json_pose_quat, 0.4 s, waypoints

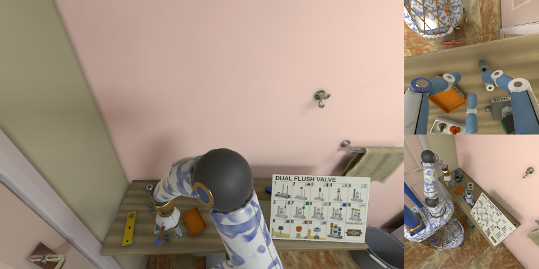R 337 275 88, 0 -1 -100, 64 77 -1, 38, tips 0 -28 147, 23 13 147, -23 14 147. Base. Camera 29 150 775, 83 -1 -55, -2 -100 0
{"arm": {"position": [0.337, 0.275, 0.088], "rotation": [0.001, 0.341, 0.940, -0.004], "gripper": 0.038, "thumb": [0.000, -0.028, 0.147], "index": [0.023, 0.013, 0.147], "middle": [-0.023, 0.014, 0.147]}, "base": [0.000, 0.000, 0.000]}

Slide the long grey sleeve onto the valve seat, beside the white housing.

{"arm": {"position": [0.334, 0.300, 0.063], "rotation": [0.000, 0.341, 0.940, 0.000], "thumb": [0.000, -0.027, 0.147], "index": [0.024, 0.013, 0.147]}}
